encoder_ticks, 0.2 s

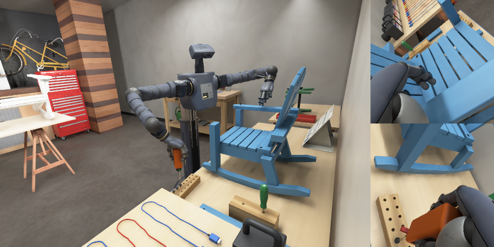R joints 77 97 -99 91 131 -57 -82, 378 -513 215, 0 -1 -100, 55 84 0, 37, tips 19 20 124, 20 71 126, 5 73 125, -13 65 122, -28 67 109. L joints 102 57 -93 107 117 -63 -32, 481 162 396, 0 0 -100, -21 98 0, 74, tips 15 -2 125, 24 -91 126, 7 -91 126, -10 -40 65, -21 -39 60. Torso joints 720. Base. Camera 1070 -1007 664, -74 60 -30, 65 76 -7
2928,3156,926,3087,3534,1401,1115,37,19,20,124,20,71,126,5,73,125,-13,65,122,-28,67,109,3214,2701,989,3270,3379,1336,1688,74,15,-2,125,24,-91,126,7,-91,126,-10,-40,65,-21,-39,60,720,0,0,2048

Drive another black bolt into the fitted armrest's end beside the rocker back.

2924,3153,922,3085,3537,1407,1109,22,19,48,116,20,55,121,5,60,122,-13,64,122,-27,67,109,3214,2701,989,3271,3379,1336,1688,74,15,-2,125,24,-91,126,7,-91,126,-10,-40,65,-21,-39,59,720,0,0,2048
